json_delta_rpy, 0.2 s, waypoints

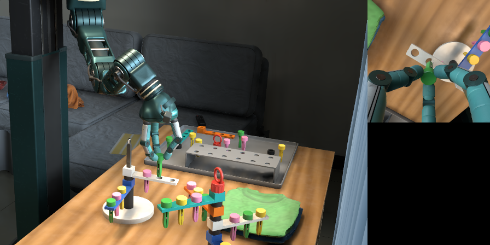R 528 -447 184, 8 -4 -100, -99 -9 -8, 18, tips 0 -18 152, 15 9 152, -15 9 152. Base. Camera 965 -1640 702, -28 90 -32, 95 31 5

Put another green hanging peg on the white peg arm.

{"arm": {"position": {"x": 0.3, "y": 0.9, "z": -21.8}, "rotation": {"roll": 0.1, "pitch": 0.1, "yaw": 0.0}, "grip": 0.02, "thumb": {"thumb_x": 0.0, "thumb_y": 7.4, "thumb_z": -3.1}, "index": {"index_x": -10.3, "index_y": -6.6, "index_z": -5.6}, "middle": {"middle_x": 10.1, "middle_y": -6.5, "middle_z": -4.9}}, "base": {"forward": 0.1, "left": 0.0, "turn_left": 0.0}}
